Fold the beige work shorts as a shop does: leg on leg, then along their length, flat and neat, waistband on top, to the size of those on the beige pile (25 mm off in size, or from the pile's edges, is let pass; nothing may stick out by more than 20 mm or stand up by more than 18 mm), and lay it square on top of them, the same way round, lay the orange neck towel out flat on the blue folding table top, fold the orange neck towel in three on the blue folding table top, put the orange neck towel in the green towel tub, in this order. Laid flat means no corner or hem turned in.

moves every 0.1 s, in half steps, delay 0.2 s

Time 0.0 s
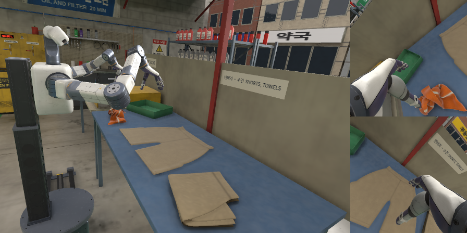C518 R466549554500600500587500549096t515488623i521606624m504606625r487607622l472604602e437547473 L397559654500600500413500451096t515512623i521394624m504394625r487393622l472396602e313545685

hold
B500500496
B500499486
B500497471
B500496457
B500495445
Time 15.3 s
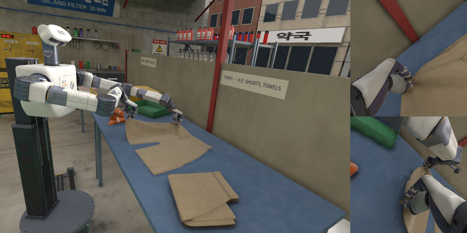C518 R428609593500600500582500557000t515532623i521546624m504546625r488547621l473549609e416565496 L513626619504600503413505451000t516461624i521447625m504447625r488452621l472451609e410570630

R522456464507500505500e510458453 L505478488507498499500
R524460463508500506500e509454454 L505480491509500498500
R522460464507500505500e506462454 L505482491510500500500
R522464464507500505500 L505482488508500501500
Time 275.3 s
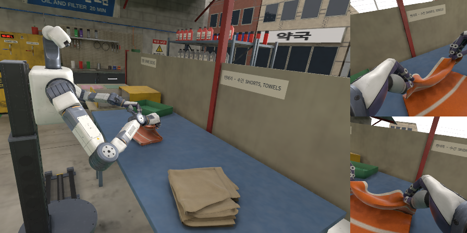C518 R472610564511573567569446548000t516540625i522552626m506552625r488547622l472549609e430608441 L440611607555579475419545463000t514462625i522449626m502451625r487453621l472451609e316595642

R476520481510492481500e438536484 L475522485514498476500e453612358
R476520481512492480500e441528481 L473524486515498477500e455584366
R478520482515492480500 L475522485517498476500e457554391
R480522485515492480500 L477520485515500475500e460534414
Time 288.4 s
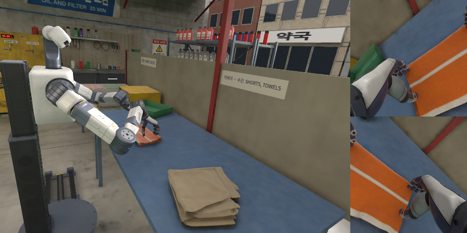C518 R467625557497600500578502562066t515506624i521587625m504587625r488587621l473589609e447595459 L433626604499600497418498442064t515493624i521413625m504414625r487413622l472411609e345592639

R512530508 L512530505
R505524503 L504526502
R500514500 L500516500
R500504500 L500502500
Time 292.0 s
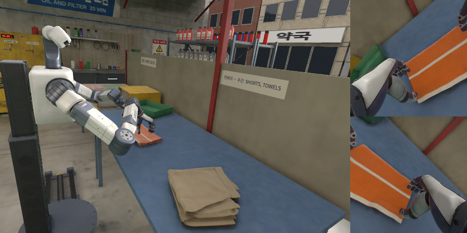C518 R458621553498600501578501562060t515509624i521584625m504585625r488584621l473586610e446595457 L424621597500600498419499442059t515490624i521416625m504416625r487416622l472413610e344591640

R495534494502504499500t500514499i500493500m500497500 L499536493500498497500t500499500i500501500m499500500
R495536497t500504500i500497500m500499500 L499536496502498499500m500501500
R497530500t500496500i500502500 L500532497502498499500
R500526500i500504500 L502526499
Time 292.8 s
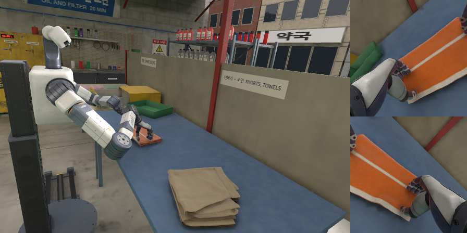C518 R457631552499600502580500560052t515513624i521581625m504581625r488582621l473583609e443599454 L424632595502600499420501440052t515487624i521419625m504419625r488419622l472417610e342596637

hold
R500502500 L500502500
R500504500 L500504500
R500508500 L500508500
R500510500 L500508500
R500510500 L500510500
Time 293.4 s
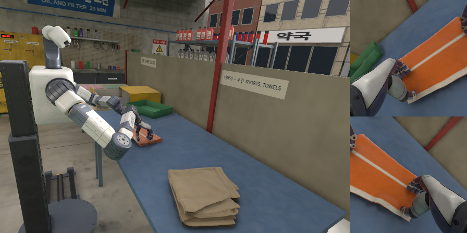C518 R457632552499600502580500560053t515513624i521581625m504581625r488582621l473583609e442599454 L424632595502600499420501440052t515487624i521419625m504419625r488418622l472417610e342596637

R500508500 L500508500
R500508500 L502508499
L502508499
R501504502 L500510500
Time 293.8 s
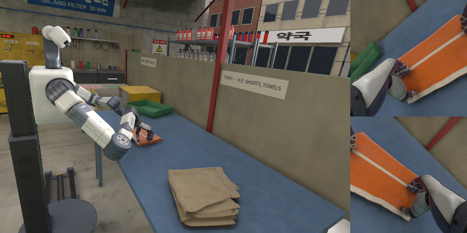C518 R457633552499600502580500560053t515513624i521581625m504581625r488582621l473583609e442600453 L424634595502600499420501440052t515487624i521419625m504419625r488419622l472417610e342597637

R501504502 L500508500m500499500
R500506500
R500506500m500500501 L500506500
Lm499499501
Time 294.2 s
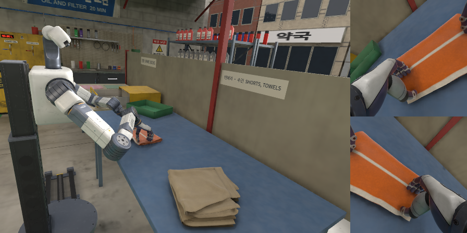C518 R457634552499600502580500560053t515513624i521581625m504581625r488582621l473583609e442600453 L424635595502600499420501440052t515487624i521419625m504420625r488419622l472417610e341597637

hold
R500504500t499499500 Lt500501501
Li501499500
Rm501501500
hold
Rt500499501
R500506500 L501508502t501502499
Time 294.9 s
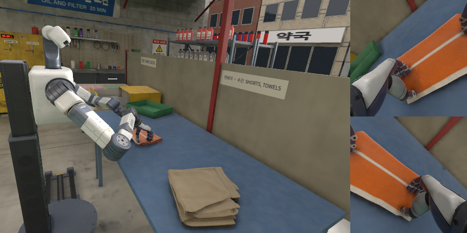C518 R457635552499600502580499560053t515513624i521581625m504581625r488582621l473583609e442600453 L424635595503600499420502440052t515486625i521419625m504420625r487419622l472417610e341597637

hold
R501508502 Lm500498500
R501508502 L500508500
R500508500500500500500
R500508500t500499499m500501500 L500508500m500498501
Lt500502501
Rm499500500
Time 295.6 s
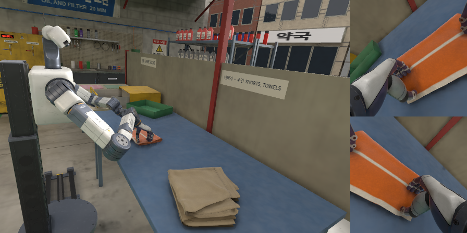C518 R457635552499600503580499560053t515513625i521581625m504581625r488582621l473583609e442600453 L424635595503600500420502440052t515487624i521419625m504419625r487419622l472417610e341597637

hold
Ri500500501 Lt501502500r500500499
Rm500501501
R503508500t500505500i500495500m500496500r500495500l500496500 L501510502t500496500i500505500m500504500r500505500l500504500
R504508502i500494499 L503510503m500505500
R505508503m500495500r500495500l500496500 L504508505t500495500i500505500
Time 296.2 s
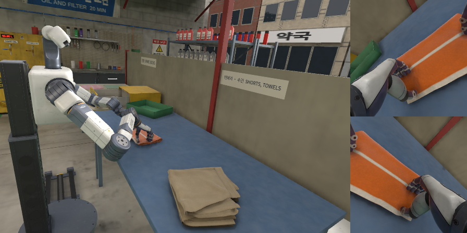C518 R457635552500600503580499560053t515513624i521580626m504581625r488582621l473583609e441601453 L424635595503600500420502440052t515487624i521419625m504420625r487419621l472417610e341597637

R505508503t500504501i500495500m500496501r500495500l500496500 L505508503t500495500i500505500m500505500r500505500l500503500
R507508505t500504500i500495500m500496500r500495500l500496500 L507510505i500505500r500505500l500504500
R507508505t500504500m500495500r500495500l500496500 L507510505t500495500i500505500m500504500r500505500
R507510505t500505500i500495500m500495500r500495500l500496500 L504510505t500495500i500505500m500504501r500505500l500504500
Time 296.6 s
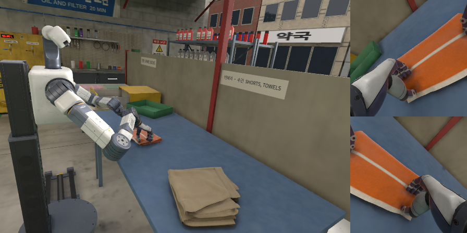C518 R458635552500600503580499560044t515516625i521575625m504575625r488575621l473577609e442601453 L425635596503600500420502440043t515483625i521424625m504425625r487425622l472422610e341597637

R505510503t500505500i500495500r500495500l500496500 L504510505t500495500i500505500m500504501r500505500l500504500
R505508503t500505500i500495500m500496501r500496500l500496500 L504510505t500494500i500505500m500504501r500505500l500504500
R505510503t500505500i500495500m500496501r500495500l500496500 L507510505t500494500i500505500m500505500r500505500l500504500
R505510503t500506500i500495500m500496500r500495500l500495500 L507510505t500493500i500506500m500505500r500505500l500505500
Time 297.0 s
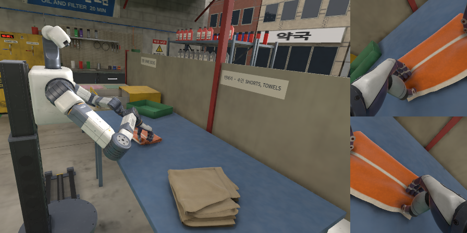C518 R459635553500600503580498560036t515519625i521570625m504570625r488569621l473572609e442600454 L426635597503600500420502440036t515481625i521429626m504430625r488431622l472427610e342597637

R505510503t500506500i500495500m500495500r500495500l500495500 Lt500493499i500506500m500505500r500505500l500505500
R505510503t500506500i500494500m500495500r500495500l500495500 L504510505t500495499i500506500m500505500r500505500l500506500
R507510505t500507499i500494499m500495500r500495500l500494500 L505510506t500497499i500507499m500505500r500505500l500506500
R508510504t500508499i500493499m500495500r500495500l500494500 L505510506i500507499m500505500r500505500l500506500
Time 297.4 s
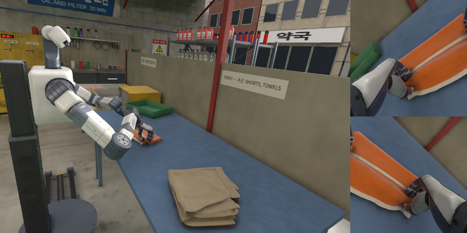C518 R460635554500600503580498560027t515523625i521565626m504565625r488564622l472566609e442600455 L427635597503600499420502440027t515477625i521434626m504435625r488437622l472433610e342596637

R508510504t500503499m500495500r500495500l500494500 L505510506i500507500m500505500r500505500l500506500
R505510503i500495500m500495500r500495500l500494500 L505510506t500497500m500505500r500506500l501506500
R505510503i500495500m500495500r500494500l500494500 L505510506i500507500m500505500r500506500l501506500
R505510503t500503500i500494500m500495500r500494500l500494500 Li500508499m500505500r500506500l500506500
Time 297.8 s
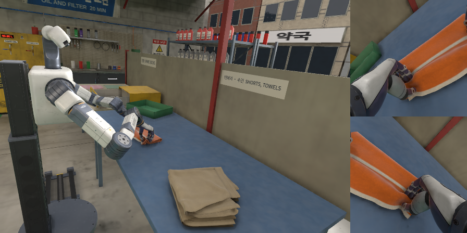C518 R461635555500600503580499560021t515523625i521560625m504559625r488558622l472559610e443600456 L428635598503600499420502440024t515480625i521440626m504440625r487443622l472441610e343596637

R504510502i500494500m500495500r500494499l500494500 Li500508499m500505500r500506500l500506499
Ri500493500m500495500r500494499l501495500 Li500507499m500505500r500505499l500505499
Ri500492499m500494500r500494499 Li500503499m500506500
R502510499i500492498m500494500 Lm500506500
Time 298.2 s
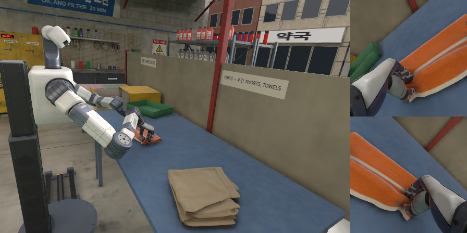C518 R462635555500600503580499560019t515520625i521555626m504555626r487552622l472551610e443600456 L429635599503600499420502440021t515482625i521446627m504445626r487451622l472449609e343596637

Ri500496499m500493499 Lt500488499i499504499m500502499
Rt501524495i499490496m501496497 Lt501474495i499511496m501505497
Rt503538488i498483492m501493495 Lt503460488i498518492m501509495
Rt504547481i497478489m502490494 Lt505453481i497523488m501512494
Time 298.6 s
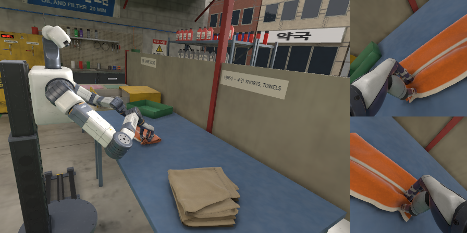C518 R462635556500600503580499560015t515520625i521550626m503550626r487548622l473549610e443600456 L429635599503600499420502440017t515481626i521449626m504448626r487453621l472451609e343596637

R502510499m501489494 L501510502i497523488
Lm501512494
Rt504542481i497478488m500488494 Lt504459481m500513493
Rt505543481m503488494 Lm499513494
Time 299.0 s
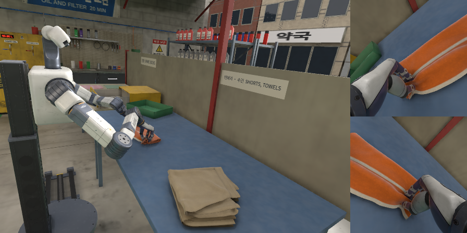C518 R461635555499600503580499560008t515527625i521549625m503550625r487549622l473549610e443600456 L429635599503600499420502440008t516473625i521451625m505449626r487452621l472451609e343596637

Lm497512494
Rm503488494
Rt505543481
Lt504458481
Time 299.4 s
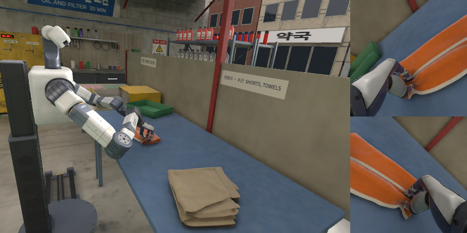C518 R461635555499600503580499560008t515527625i521549625m502550625r487548622l473549610e443600456 L429635598503600499420502440007t516472625i521451625m506450626r487452622l472451609e343596637

R503502500m504488494 L500502503500500500500
R504486499503502497500 L500488503502500496500
R504472499506502495500t505543481 L501472504502500493500m500513493
R503462497508502494500m504487494 L501462504504500492500
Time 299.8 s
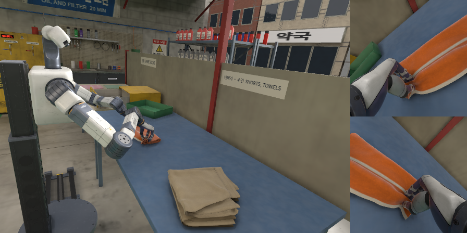C518 R461634555499600503580499560007t515527625i521549625m502550626r487548622l473549610e443600457 L429634598503600499420502440007t516472625i521450625m505450626r487452622l472451609e343596637

R502456499508500494500 L500456503504500492500
R500458500508500494500 L500458500504502492500
R503466500506500495500t505543481m504487493 L501466502
Lm500513493
